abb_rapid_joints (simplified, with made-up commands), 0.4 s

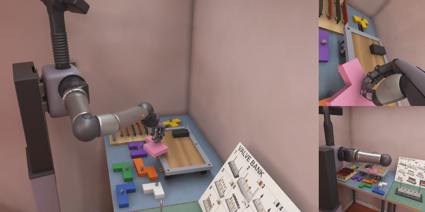R joints 89 100 80 132 -102 -48 6, 381 -261 142, -4 -4 -100, 88 46 -5, 6, tips 13 30 104, 20 48 104, 5 49 105, -8 36 47. Torso joints 817. Base. Camera -105 -1367 873, 37 83 -42, 91 -41 1
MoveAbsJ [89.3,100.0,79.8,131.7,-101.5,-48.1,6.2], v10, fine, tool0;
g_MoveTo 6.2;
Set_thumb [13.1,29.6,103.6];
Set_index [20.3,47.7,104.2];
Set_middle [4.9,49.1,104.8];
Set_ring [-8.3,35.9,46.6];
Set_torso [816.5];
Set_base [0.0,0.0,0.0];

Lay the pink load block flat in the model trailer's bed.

MoveAbsJ [90.9,98.1,80.2,131.1,-113.8,-54.3,32.3], v80, fine, tool0;
g_MoveTo 0.0;
Set_thumb [13.7,39.6,100.4];
Set_index [18.9,43.1,102.8];
Set_middle [5.3,43.8,102.8];
Set_ring [-8.2,35.5,46.9];
Set_base [-0.1,-0.1,0.0];
